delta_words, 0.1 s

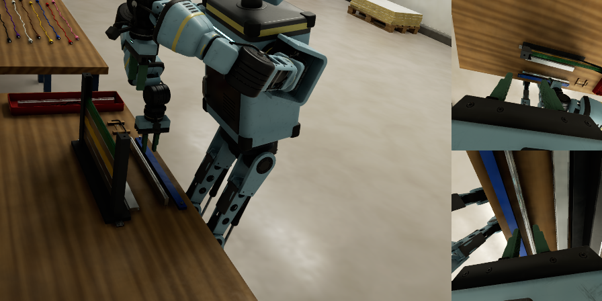R -108 839 1408, -1 100 1, -89 0 -45, 26. L -146 487 1155, -1 100 0, -47 -1 88, 58. Base. Camera 946, 10 49 87, 98 -20 0

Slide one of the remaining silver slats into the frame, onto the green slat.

R down 29 tipaway 0 L down 1 B500500500
